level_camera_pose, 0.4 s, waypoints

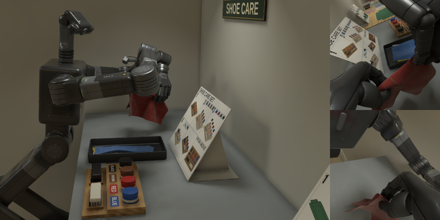R -153 374 1792, 2 100 7, -62 -5 78, 0, tips 14 39 124, 21 54 126, 4 55 126, -12 49 122, -28 50 109. L -45 429 1835, -26 96 -7, -29 -1 96, 0, tips 16 -42 123, 21 -57 125, 4 -55 125, -13 -52 122, -28 -54 109. Base. Camera 602, 0 25 97, 100 0 0
R462594698502600507438495578000t500500500i500500500m500500500r500500500l500500500 L489607709474596493471499596000t500500500i500500500m500500500r500500500l500500500 B500500500

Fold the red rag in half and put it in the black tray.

R465590698502600509426495567000t500502500i500499500l500501500 L489608708461592491472498596000t500497499i500503499m500501500
